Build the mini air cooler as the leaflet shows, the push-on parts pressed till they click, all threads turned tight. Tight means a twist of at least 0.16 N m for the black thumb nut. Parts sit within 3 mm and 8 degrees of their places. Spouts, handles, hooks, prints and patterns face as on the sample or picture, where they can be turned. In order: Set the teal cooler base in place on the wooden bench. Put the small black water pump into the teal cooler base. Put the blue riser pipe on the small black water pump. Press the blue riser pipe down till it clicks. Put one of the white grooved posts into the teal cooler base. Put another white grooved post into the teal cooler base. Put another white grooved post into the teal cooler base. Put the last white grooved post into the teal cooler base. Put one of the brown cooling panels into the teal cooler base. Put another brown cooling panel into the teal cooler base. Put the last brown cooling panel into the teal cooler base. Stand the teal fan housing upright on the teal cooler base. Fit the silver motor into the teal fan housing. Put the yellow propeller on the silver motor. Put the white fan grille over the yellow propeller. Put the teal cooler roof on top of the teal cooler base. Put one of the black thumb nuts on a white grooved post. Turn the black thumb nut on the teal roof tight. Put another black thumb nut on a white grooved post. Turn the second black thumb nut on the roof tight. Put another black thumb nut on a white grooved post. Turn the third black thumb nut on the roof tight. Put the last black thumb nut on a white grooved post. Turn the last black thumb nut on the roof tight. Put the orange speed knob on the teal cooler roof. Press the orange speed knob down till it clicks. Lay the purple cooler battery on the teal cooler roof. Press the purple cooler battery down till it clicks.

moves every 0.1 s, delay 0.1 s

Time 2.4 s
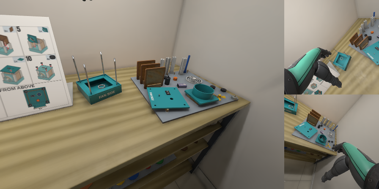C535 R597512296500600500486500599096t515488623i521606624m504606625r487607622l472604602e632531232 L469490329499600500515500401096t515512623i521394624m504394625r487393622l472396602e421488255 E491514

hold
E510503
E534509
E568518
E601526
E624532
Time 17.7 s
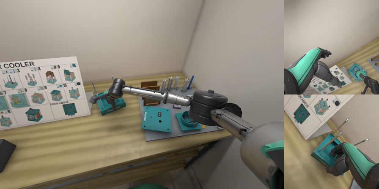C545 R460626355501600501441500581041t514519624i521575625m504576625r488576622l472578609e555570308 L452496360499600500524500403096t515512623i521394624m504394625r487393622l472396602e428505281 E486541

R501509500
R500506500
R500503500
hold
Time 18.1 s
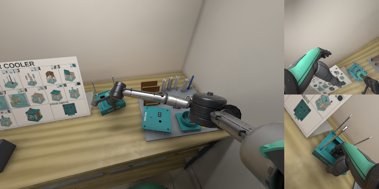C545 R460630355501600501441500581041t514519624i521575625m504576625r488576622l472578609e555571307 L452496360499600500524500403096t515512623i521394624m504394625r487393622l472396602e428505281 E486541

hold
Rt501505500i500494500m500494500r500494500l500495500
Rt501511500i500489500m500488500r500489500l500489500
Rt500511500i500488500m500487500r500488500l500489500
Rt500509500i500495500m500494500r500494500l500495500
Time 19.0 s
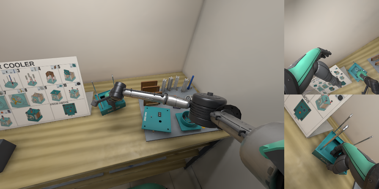C545 R461630355501600501441500581019t515529624i521563625m504562625r487562622l472563609e555571307 L452496360499600500524500403096t515512623i521394624m504394625r487393622l472396602e428505281 E486541

R499497500t505538480r501492497l501496499
R499494500t505538480i499477490m501492497l501495499
R499488500i498477491m501493498r500494498
R499480500t503536482i496478491m501494498
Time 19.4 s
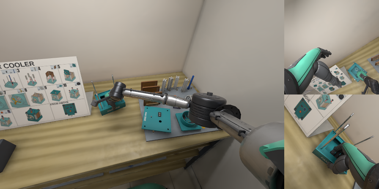C545 R461630355502600500441501581012t517532623i524562625m504558623r488560622l472562609e555571306 L452496360499600500524500403096t515512623i521394624m504394625r487393622l472396602e429505281 E486541

R500475500t501532485i495482493m500496498e505490506
R501474500t500526489i499483494m500496498
R500474500t498521492i501484495m500497498r501495498
R500480500t497520493i501484495r501496498l501499500
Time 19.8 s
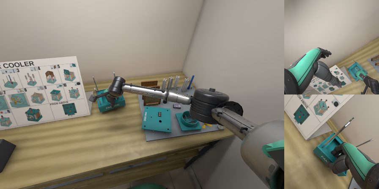C545 R461623355501600499441502581013t518533623i520565625m504559624r487559622l472559609e556568308 L452496360499600500524500403096t515512623i521394624m504394625r487393622l472396602e429504280 E486541

R500487500t497519493m500497498
R500494499i500482494
Rt498521493m500496498
Rt499526489i498479492m500494497
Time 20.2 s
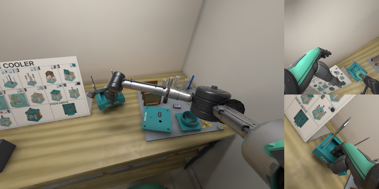C545 R461619355501600499441502581015t517532623i522565626m504560624r488560622l472560610e556566309 L452496360499600500524500403096t515512623i521394624m504394625r487393622l472396602e429504280 E486541

R500496500503500501500t499530487i498477491m501493497r501493497l501497499
hold
Rt499530487i500476491
Rm500493497
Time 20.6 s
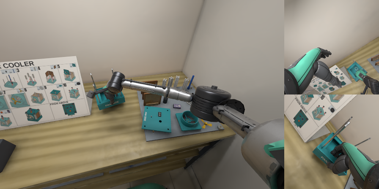C545 R461618355501600500441501581014t517532623i520564625m505559624r488560622l472560609e556566309 L452496360499600500524500403096t515512623i521394624m504394625r487393622l472396602e429504280 E486541

hold
R500496499t499529488i498480492m500495497l501498499
Rt498526490i498483494m500496498r500494498
Rt498524491i498484494m500497498r500495498
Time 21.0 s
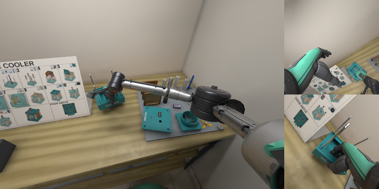C545 R461618355501600500441501581014t517532623i523563625m504558624r488560622l472560609e556566309 L452496360499600500524500403096t515512623i521394624m504394625r487393622l472396602e429504280 E486541

Rt497522492i498485495l501499500
Rt498521493i498485495r501494498
Rt498520493i499484494
R501496499503499502500t498522492i500482494
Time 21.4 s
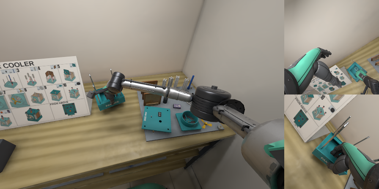C545 R461618355501600500441501581015t516531623i521564626m504559624r487561622l472562609e556566309 L452496360499600500524500403096t515512623i521394624m504394625r487393622l472396602e429504280 E486541

R503495498503498502500t499524491i500481493m500495497r501493497
R506495497502496501500t499528489i499479492m500494497r501492497
R511494495502492501500
R516493494502488502500m501493497
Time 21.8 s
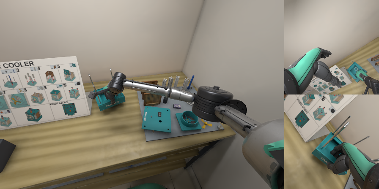C545 R462618355501600501439500579015t515532623i522564626m504559624r488561623l472562609e558566309 L452496360499600500524500403096t515512623i521394624m504394625r487393622l472396602e429504280 E486541

R521491491502484502500
R525490490502482502500
R527491489502481502500
R527491489502481503500t499526490i499481493m500495497
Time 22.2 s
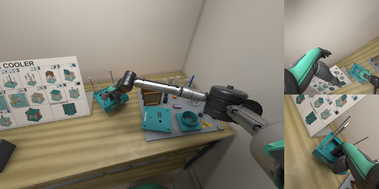C545 R469616352499600501424499565015t515531623i521563626m505559624r488561623l472562609e569565308 L452496360499600500524500403096t515512623i521394624m504394625r487393622l472396602e429504280 E486541

R527491489502480503500
R526491489502480502500t499525491i499482493
R522490487502480502500
R516490484501480503500
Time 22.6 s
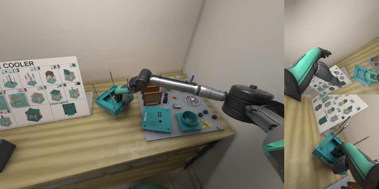C545 R479615348497600502411497545015t515531623i521563626m504559624r488561623l472562609e582562306 L452496360499600500524500403096t515512623i521394624m504394625r487393622l472396602e429504280 E486541

R509490481501480503500
R503491477501481503500
R498492474501481503500e503497499
R495491472501480503500e500498500
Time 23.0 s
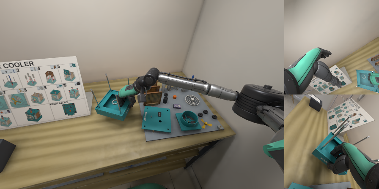C545 R484612341496600501401495516015t515531623i521563625m504559624r488560623l472562609e587561304 L452496360499600500524500403096t515512623i521394624m504394625r487393622l472396602e428504280 E486541

R494491473501480503500e498499501
R494491472501480503500e497502501
R494492473501481503500e496503501
R495495474501482503500e495504501
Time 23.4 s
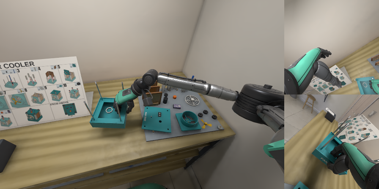C545 R482610330494600501401494489015t515531623i521563625m504559624r488560622l472561609e587561304 L452496360499600500524500403096t515512623i521394624m504394625r487393622l472396602e428505281 E486541

R496504478500485503500e494506500
R497514482500488502500e494509499
R498523489500492502500e495511497
R499526494499496503500e496512496
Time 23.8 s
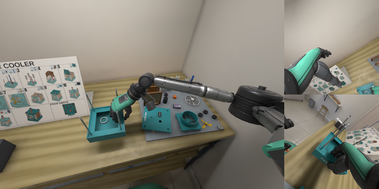C545 R480612321493600500406493467015t515531623i521563625m504559624r488560623l472561609e584563305 L452496360499600500524500403096t515512623i521394624m504394625r487393622l472396602e429505281 E486541

R500522497
R500514498
R500505499
hold
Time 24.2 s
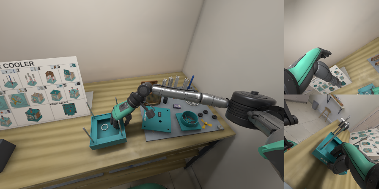C545 R480622319492600499407492464015t515531623i521563625m504559624r488560623l472561609e583567303 L452496360499600500524500403096t515512623i521394624m504394625r487393622l472396602e429505280 E486541

Rr501491496
hold
hold
R500498500
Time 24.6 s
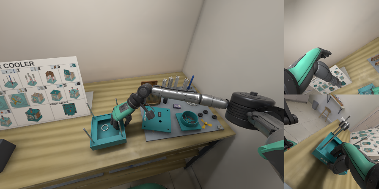C545 R480623320492600499407492464015t515531623i521563625m504559624r488560622l472561609e583567303 L452496360499600500524500403096t515512623i521394624m504394625r487393622l472396602e429505281 E486541

R500500499499501502500
R500503499
R501505499500501501500
R501507499500501501500
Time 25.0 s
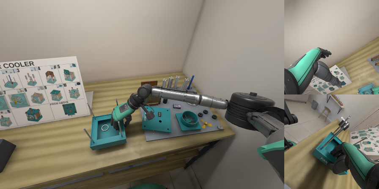C545 R480624320492600498407492465015t515531623i521563625m504559624r488560622l472561609e583567303 L452496360499600500524500403096t515512623i521394624m504394625r487393622l472396602e429505281 E486541

R500508498500502501500
R500507498500501502500
R500504499
R500501500
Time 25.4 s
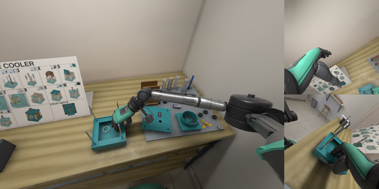C545 R480628319493600499406493467015t515531623i521563625m504559624r488560622l472561609e583569302 L452496360499600500524500403096t515512623i521394624m504394625r487393622l472396602e429505280 E486541

hold
hold
R500497499
hold
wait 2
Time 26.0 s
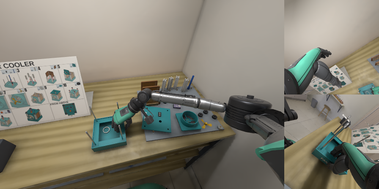C545 R480630319493600499406493466015t515531623i521563625m504559624r488560622l472561609e582569302 L452496360499600500524500403096t515512623i521394624m504394625r487393622l472396602e429505281 E486541

Rt500526491l500498499
R500498499
hold
R500499499
R500500499t500524491i499483494l500499500
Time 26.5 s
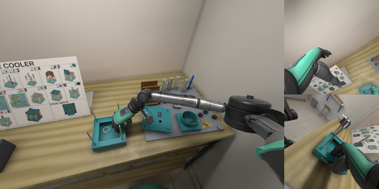C545 R480630319493600499406493466015t515531624i521563625m504559624r488560622l472561609e582570302 L452496360499600500524500403096t515512623i521394624m504394625r487393622l472396602e429505281 E486541

R500501499
hold
R501497499t500525491i499482494l501498500
hold
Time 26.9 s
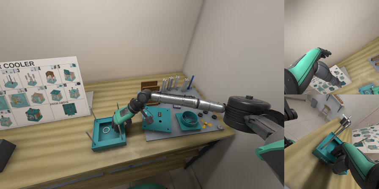C545 R480630320493600499406493466015t515531623i521563625m504559624r488560622l472561609e582570302 L452496360499600500524500403096t515512623i521394624m504394625r487393622l472396602e428505281 E486541

R501497500
hold
hold
hold
R500500500500500500500t499515495i500489496m500496498r500495498
